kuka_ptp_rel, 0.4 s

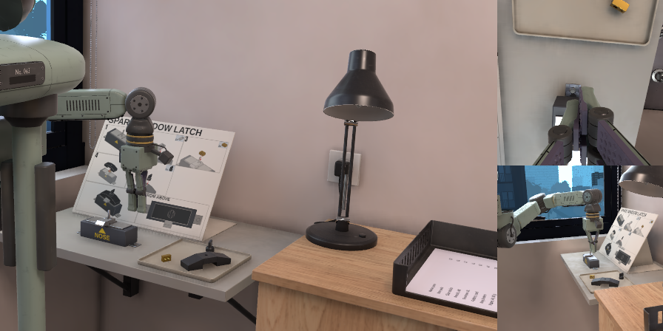R joints -45 106 77 115 70 94 27, 629 -114 908, 0 0 -100, -99 17 0, 0. Torso joints 589. Camera -806 -669 1347, 96 20 -21, 21 -98 6

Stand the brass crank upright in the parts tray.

PTP_REL {A1 5.96, A2 -1.27, A3 0.11, A4 3.50, A5 0.86, A6 -0.75, A7 6.61}
GRIP(33.0)
